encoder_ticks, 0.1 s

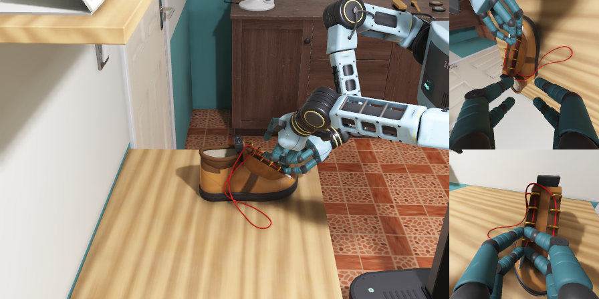R joints 113 -6 -146 114 -164 72 59, 517 9 98, 90 22 -37, 24 -97 0, 0, tips 18 -6 131, 19 7 131, -19 6 131, -19 -6 131. L joints 109 51 -110 94 -58 47 119, 573 127 226, 30 -59 -75, 15 80 -57, 30, tips 19 23 131, 19 -23 131, -19 -23 131, -19 23 131. Torso joints 672. Base. Camera 798 1208 875, -8 -85 -51, -100 10 0
3336,1983,390,3351,183,2865,2719,0,18,-6,131,19,7,131,-19,6,131,-19,-6,131,3291,2627,798,3119,1385,2583,3398,30,19,23,131,19,-23,131,-19,-23,131,-19,23,131,672,0,0,2048

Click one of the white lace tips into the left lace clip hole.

3342,1989,390,3345,183,2852,2715,0,18,-2,130,19,0,129,-19,1,129,-19,-1,128,3290,2626,799,3118,1385,2583,3398,30,19,23,131,19,-23,131,-19,-23,131,-19,23,131,672,0,0,2048
